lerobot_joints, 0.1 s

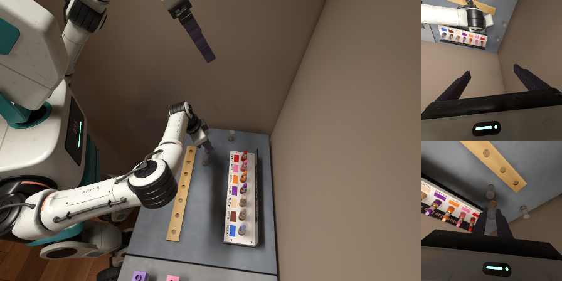R joints 106 9 -110 87 -97 64 -108, 562 16 111, 41 7 -91, -15 99 1, 24. L joints 139 -2 -85 36 98 -108 40, 533 39 550, 50 0 -87, 0 100 0, 128. Torso joints 318. Base. Camera 383 -514 858, 21 58 -79, 96 -28 5
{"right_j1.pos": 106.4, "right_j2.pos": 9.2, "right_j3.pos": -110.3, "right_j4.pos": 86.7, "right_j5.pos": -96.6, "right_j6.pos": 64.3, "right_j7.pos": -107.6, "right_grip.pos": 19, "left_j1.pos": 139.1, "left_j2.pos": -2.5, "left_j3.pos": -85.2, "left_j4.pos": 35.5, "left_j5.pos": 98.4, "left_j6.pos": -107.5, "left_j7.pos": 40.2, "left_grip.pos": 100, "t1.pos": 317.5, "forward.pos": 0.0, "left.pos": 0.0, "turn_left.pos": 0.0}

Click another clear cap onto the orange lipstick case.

{"right_j1.pos": 107.1, "right_j2.pos": 12.2, "right_j3.pos": -110.4, "right_j4.pos": 82.8, "right_j5.pos": -94.7, "right_j6.pos": 66.4, "right_j7.pos": -109.6, "right_grip.pos": 0, "left_j1.pos": 139.1, "left_j2.pos": -2.5, "left_j3.pos": -85.2, "left_j4.pos": 35.5, "left_j5.pos": 98.4, "left_j6.pos": -107.5, "left_j7.pos": 40.2, "left_grip.pos": 100, "t1.pos": 317.5, "forward.pos": 0.0, "left.pos": 0.0, "turn_left.pos": 0.0}
